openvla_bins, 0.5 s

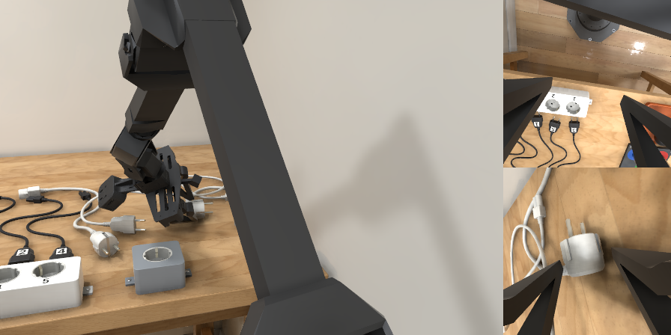R -118 77 825, 32 53 78, 21 77 -61, 47. L -457 27 350, -2 96 29, -98 4 -20, 66. Camera 369, 2 -95 -33

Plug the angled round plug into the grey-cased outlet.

127 128 131 129 126 129 183 128 128 128 128 128 128 255
